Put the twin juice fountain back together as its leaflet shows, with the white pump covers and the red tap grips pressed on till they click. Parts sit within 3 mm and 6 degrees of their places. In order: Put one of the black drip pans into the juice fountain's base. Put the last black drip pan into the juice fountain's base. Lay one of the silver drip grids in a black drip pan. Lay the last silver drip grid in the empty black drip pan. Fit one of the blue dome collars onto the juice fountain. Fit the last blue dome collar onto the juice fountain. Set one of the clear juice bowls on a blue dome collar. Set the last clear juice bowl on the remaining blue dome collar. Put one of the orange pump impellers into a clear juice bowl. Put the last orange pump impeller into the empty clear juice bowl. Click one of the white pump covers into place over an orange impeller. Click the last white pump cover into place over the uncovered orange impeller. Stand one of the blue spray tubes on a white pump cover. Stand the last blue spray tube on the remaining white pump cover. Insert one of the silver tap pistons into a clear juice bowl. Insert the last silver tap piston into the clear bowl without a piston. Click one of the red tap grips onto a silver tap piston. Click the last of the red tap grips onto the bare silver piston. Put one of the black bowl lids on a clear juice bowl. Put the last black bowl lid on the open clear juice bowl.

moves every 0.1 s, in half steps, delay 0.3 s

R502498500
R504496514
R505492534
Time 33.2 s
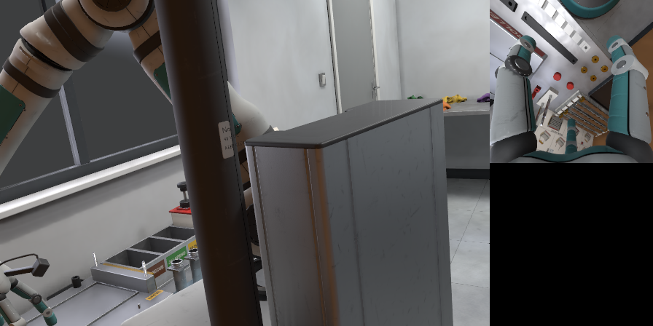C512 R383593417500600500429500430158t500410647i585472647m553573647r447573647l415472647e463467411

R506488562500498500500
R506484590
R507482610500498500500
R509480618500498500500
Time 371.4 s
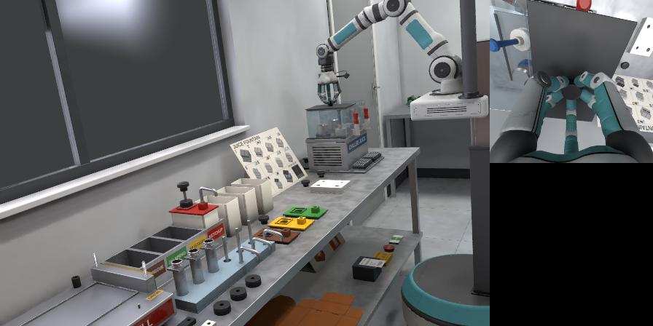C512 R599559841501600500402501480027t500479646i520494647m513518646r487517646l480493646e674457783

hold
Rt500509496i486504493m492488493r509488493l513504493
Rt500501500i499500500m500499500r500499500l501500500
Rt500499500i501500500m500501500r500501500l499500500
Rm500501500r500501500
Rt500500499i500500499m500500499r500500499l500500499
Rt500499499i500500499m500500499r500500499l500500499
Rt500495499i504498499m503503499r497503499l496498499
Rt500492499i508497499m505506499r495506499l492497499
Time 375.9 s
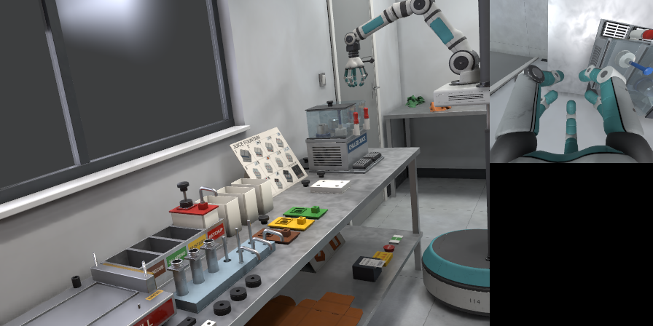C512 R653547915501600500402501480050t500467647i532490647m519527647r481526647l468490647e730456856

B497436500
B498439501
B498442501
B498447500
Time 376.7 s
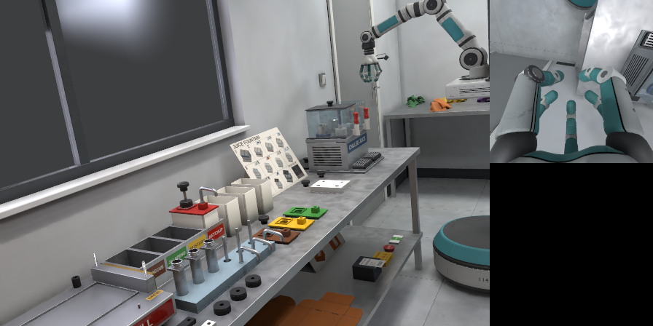C512 R686547961501600500402501480050t500467647i532490647m519527647r481526647l468490647e763456901

B499475500
B499481500
B500488500
B500494500
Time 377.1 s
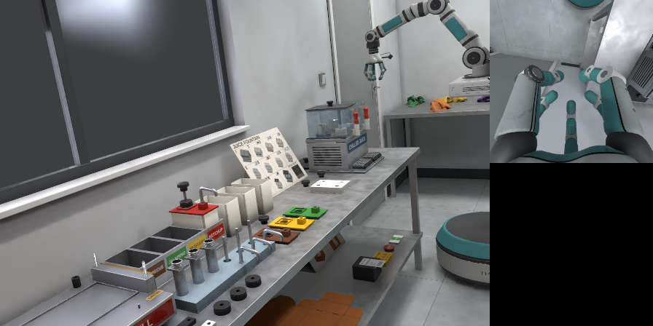C512 R696547975501600500402501480050t500467647i532490647m519527647r481526647l468490647e773456914

B500497504
B500495514
B501490526
B502486537
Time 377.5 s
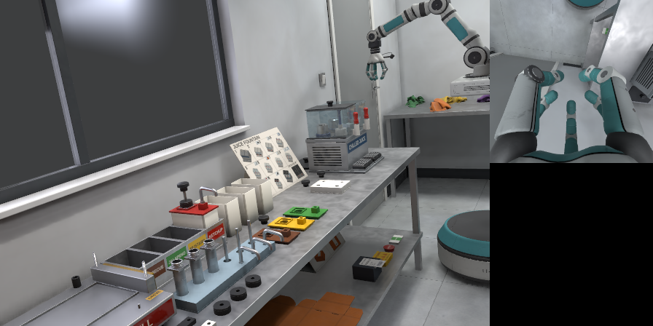C512 R699547979501600500402501480050t500467647i532490647m519527647r481526647l468490647e776456919

B503482547
B503478557
B503475565
B504473570
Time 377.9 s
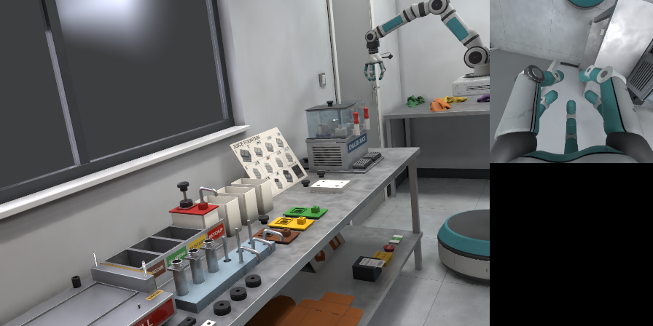C512 R694547973501600500404501473050t500467647i532490647m519527647r480526647l468490647e775456919

B505471574
B505470577
B505471578
B505471577
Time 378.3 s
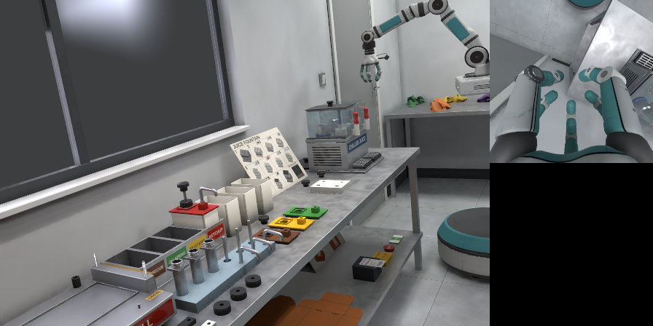C512 R684547957501600500411501455050t500467647i532490647m519527647r480526647l468490647e774456919

B504472573
B504474568
B503477562
B503480554
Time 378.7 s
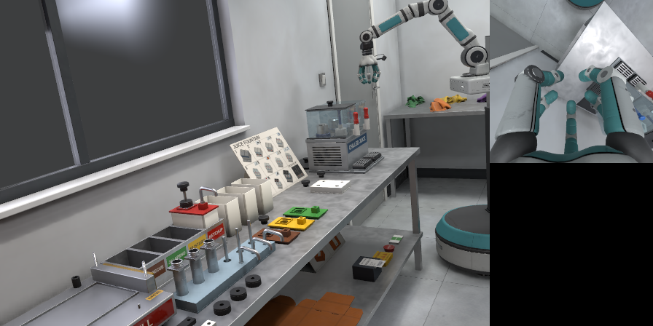C512 R675547934501600501424501435050t500467647i532490647m519527647r480526647l468490647e771456918

B502483544
B502487533
B501492522
B500496510
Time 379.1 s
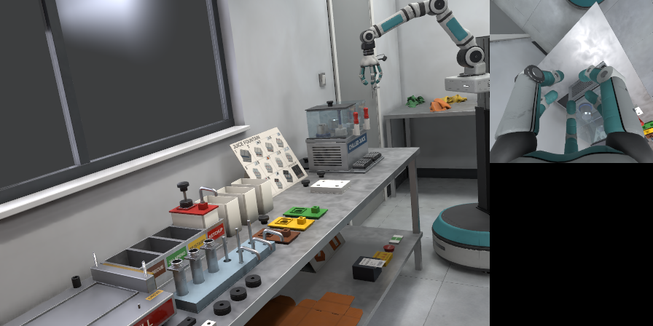C512 R673547915501600501437501422050t500467647i532490647m519527647r480526647l468490647e770456917

B500497506
B500495513
B499491525
B499487536
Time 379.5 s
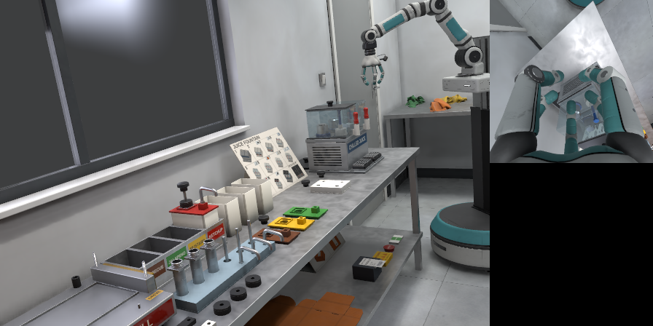C512 R672547907501600501443501418050t500467647i532490647m519527647r480526647l468490647e769456917

B500482546
B500479556
B500476564
B500474569
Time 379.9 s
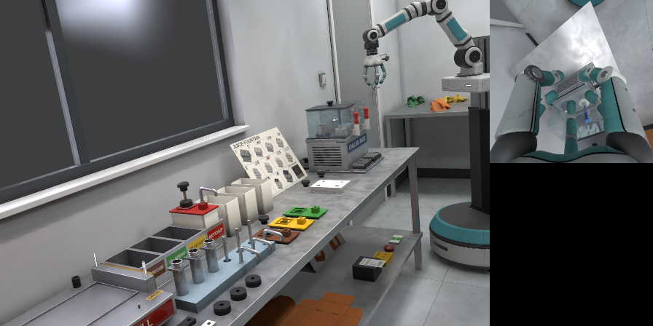C512 R674547899501600501449501414050t500467647i532490647m519527647r480526647l468490647e770456916

B501473574
B501472577
B500471578
B500471577
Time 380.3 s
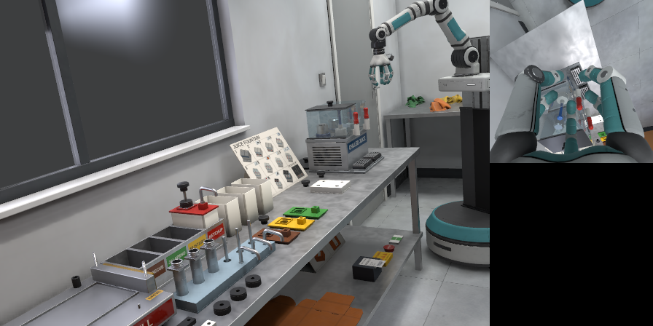C512 R679547881500600501466501406050t500467647i532490647m519527647r480526647l468490647e770456915

B500473575
B501474571
B500476564
B500479557
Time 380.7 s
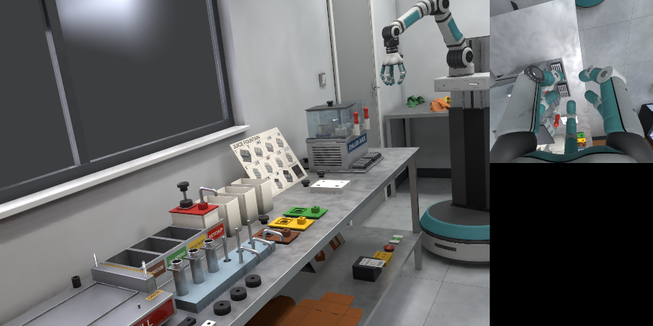C512 R690547859500600501489501401050t500467647i532490647m519527647r480526647l468490647e771456913

B500483548
B500486538
B500490527
B500494516
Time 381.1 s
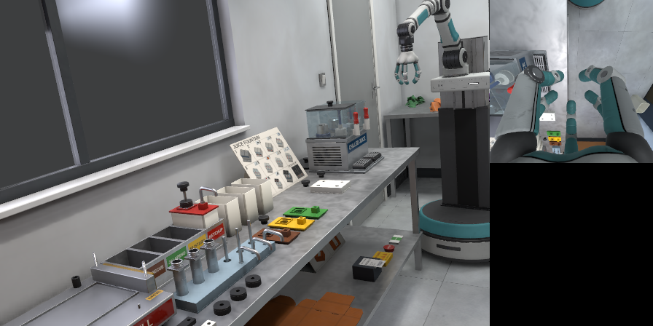C512 R703547843500600501509501400050t500467647i532490647m519527647r480526647l468490647e772456912

hold
hold
hold
hold
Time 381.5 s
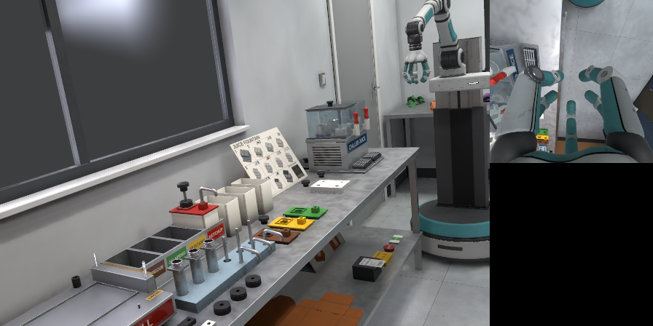C512 R710547837500600501517501402050t500467647i532490647m519527647r480526647l468490647e772456912

hold
B500499500
B501493501
B502483501
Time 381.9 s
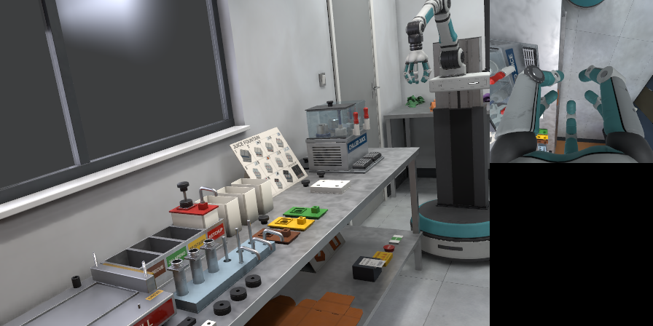C512 R710547836500600501517501402050t500467647i532490647m519527647r480526647l468490647e772456912

B503473501
B504463501
B505455502
B506448503
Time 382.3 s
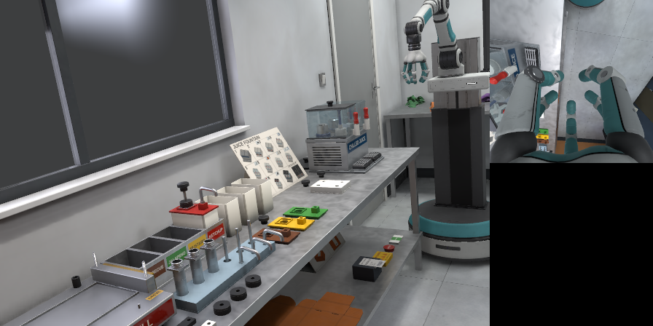C512 R707547838500600501518501402050t500467647i532490647m519527647r480526647l468490647e769456913

B507443503
B508438503
B508434503
B508432503
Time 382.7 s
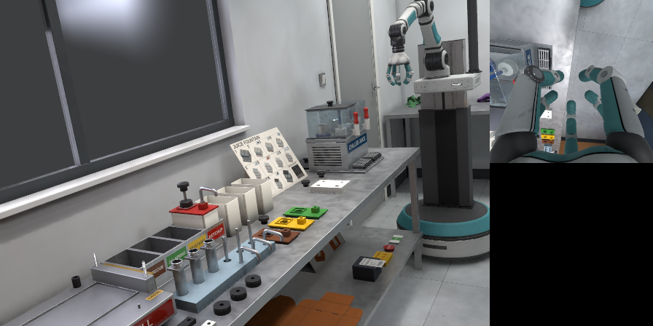C512 R689547848500600501518501402050t500467647i532490647m519527647r480526647l468490647e753456922

B508433503
B507434504
B507437503
B507441503
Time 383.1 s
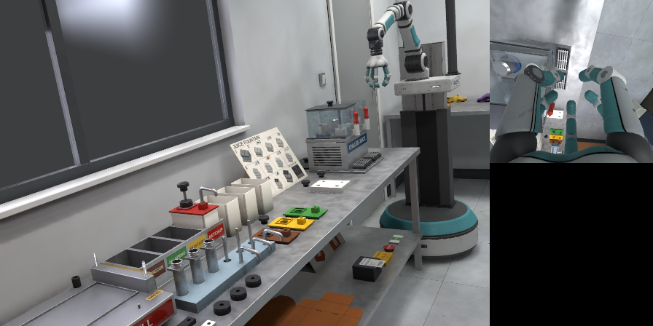C512 R664547861500600501519501402050t500467647i532490647m519527647r480526647l468490647e728456935

B506446503
B505453502
B505462501
B504471501
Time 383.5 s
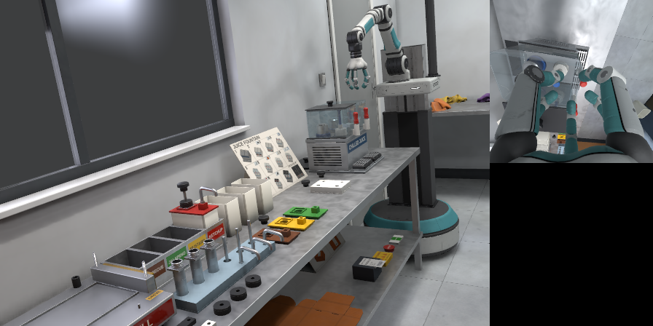C512 R641547872500600501520501402050t500467647i532490647m519527647r480526647l468490647e704456948

B502480501
B501490501
hold
hold
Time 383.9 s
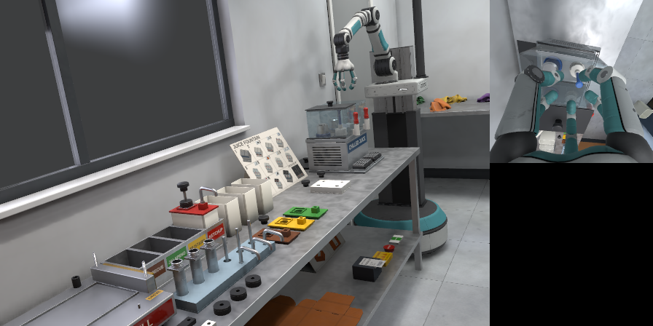C512 R628547879500600501521501402050t500467647i532490647m519527647r480526647l468490647e689456956

hold
hold
hold
hold
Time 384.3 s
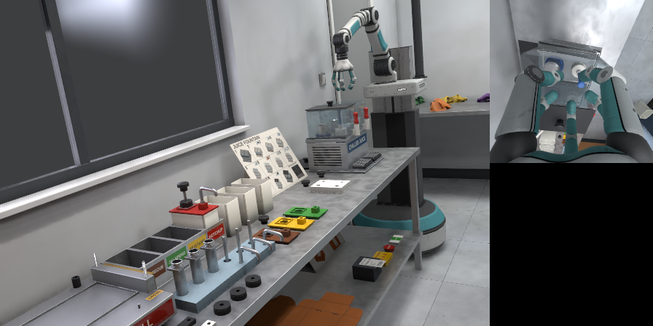C512 R627547879500600501521501402050t500467647i532490647m519527647r480526647l468490647e687456957

hold
R496498504
R478502507
R454506509498498500500
R424510514
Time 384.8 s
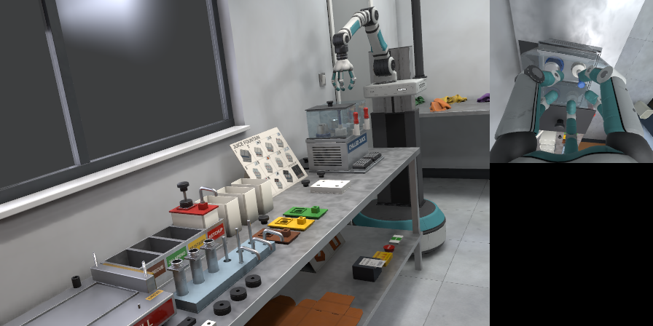C512 R627547879500600501521501402050t500467647i532490647m519527647r480526647l468490647e687456957

R400514519496496500500
R385518521496496502500
R381520523496496502500
R383528523496496502500
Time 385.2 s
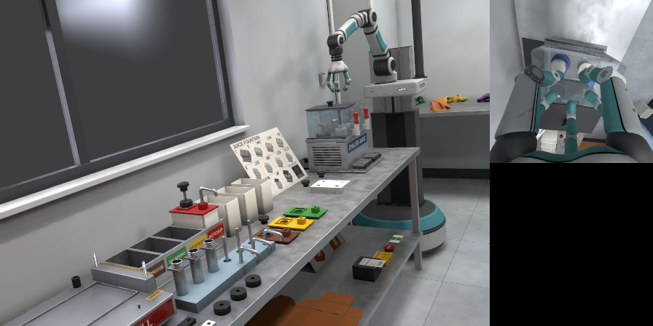C512 R618549881500600500522500402050t500467647i532490647m519527647r480526647l468490647e682458955

R387538521496494502500
R396556519494494504500
R408574517494496504500
R426590514494496504500
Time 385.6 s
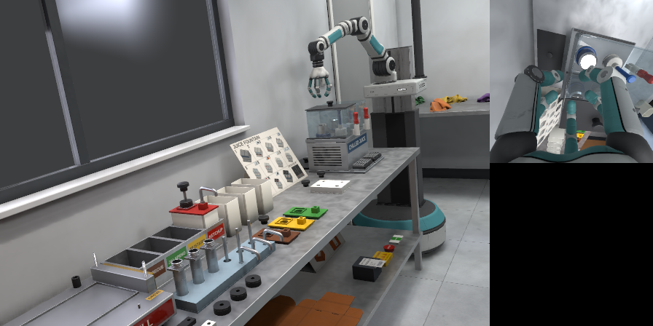C512 R592554885500600498525498403050t500467647i532490647m519527647r480526647l468490647e667469952

R444604512494494504500
R466614507496494502500
R482620502496496502500
R494622502496496504500
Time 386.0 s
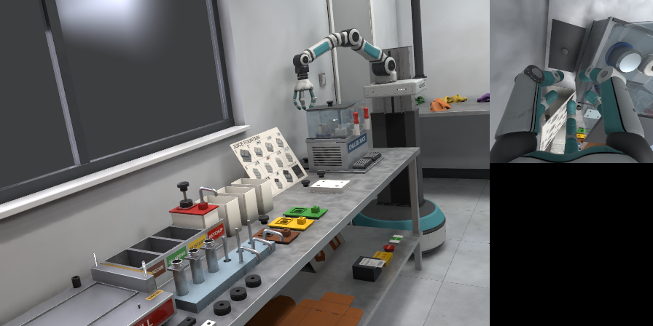C512 R571570888499600494529495404050t500467647i532490647m519527647r480526647l468490647e653484950

R500620502496496504500
R504616502496496502500
R504606502496496502500
R504580502
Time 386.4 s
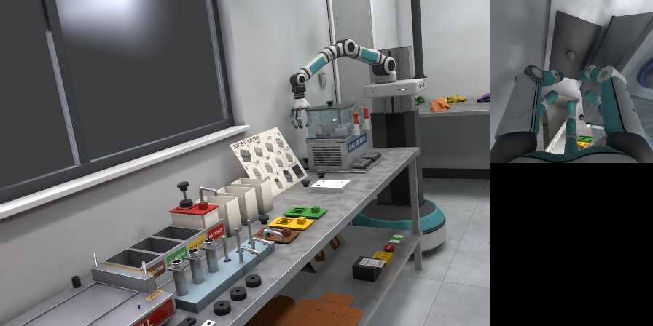C512 R566596889498600491532492406050t500467647i532490647m519527647r480526647l468490647e646497948

R502552500496498502500
R502524500
hold
hold
